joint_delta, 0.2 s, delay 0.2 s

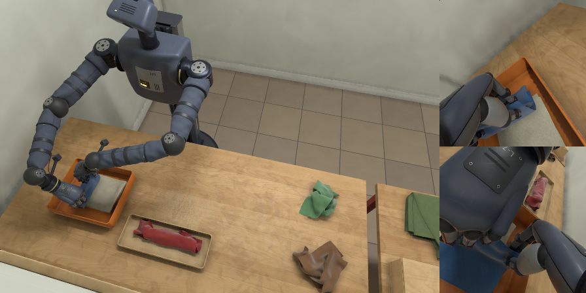R joints 78 19 -80 44 107 -78 -76, 650 -125 92, 1 -11 -99, -9 99 -11, 0, tips 16 35 124, 22 50 126, 4 50 125, -13 47 122, -28 49 109. L joints 82 6 -95 70 100 -48 -26, 539 -139 95, 0 0 -100, -9 100 0, 0, tips 15 -35 125, 21 -50 126, 4 -50 126, -13 -48 122, -28 -49 110. Torso joints 683. Base. Camera 875 604 1219, -50 -18 -85, -33 94 -1

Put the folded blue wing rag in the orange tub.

R482452482488465536528499t501515495i499492497m501496499r500500500l500500500 L477556478544496530478500t502481493i499511496m501505498r500501499l500500500 T499 B500500500
